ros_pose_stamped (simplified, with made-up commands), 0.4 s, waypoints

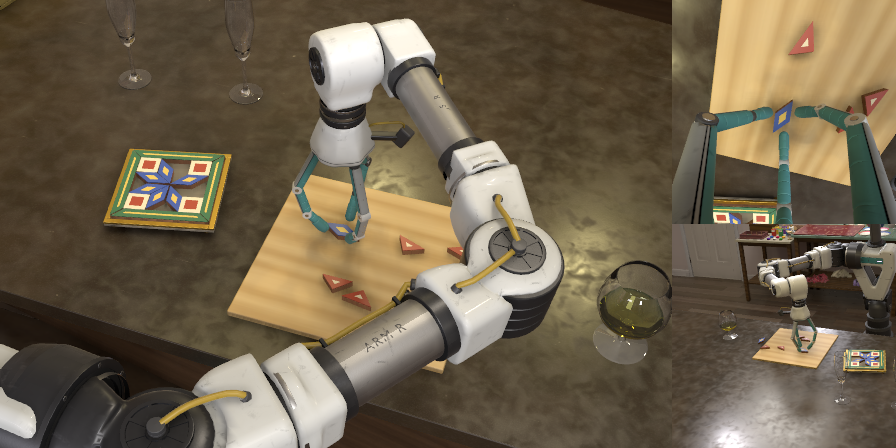R 622 -139 855, 0 0 -100, -99 13 0, 35, tips 0 -24 199, 21 12 199, -20 12 199. Base. Camera -238 -502 1820, 64 28 -72, 40 -92 0
pose: {position: {x: 0.6219, y: -0.1386, z: 0.8553}, orientation: {x: 0.658, y: -0.753, z: -0.002, w: 0.001}}
gripper: {position: 0.0350}
thumb: {thumb_x: 0.0000, thumb_y: -0.0242, thumb_z: 0.1994}
index: {index_x: 0.0207, index_y: 0.0118, index_z: 0.1995}
middle: {middle_x: -0.0205, middle_y: 0.0118, middle_z: 0.1993}
base: {forward: 0.0000, left: 0.0000, turn_left: 0.000}

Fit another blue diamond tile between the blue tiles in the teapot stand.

pose: {position: {x: 0.6224, y: -0.1386, z: 0.8470}, orientation: {x: 0.658, y: -0.753, z: -0.001, w: 0.000}}
gripper: {position: 0.0348}
thumb: {thumb_x: 0.0000, thumb_y: -0.0243, thumb_z: 0.1994}
index: {index_x: 0.0206, index_y: 0.0119, index_z: 0.1994}
middle: {middle_x: -0.0205, middle_y: 0.0120, middle_z: 0.1993}
base: {forward: -0.0001, left: 0.0000, turn_left: 0.000}
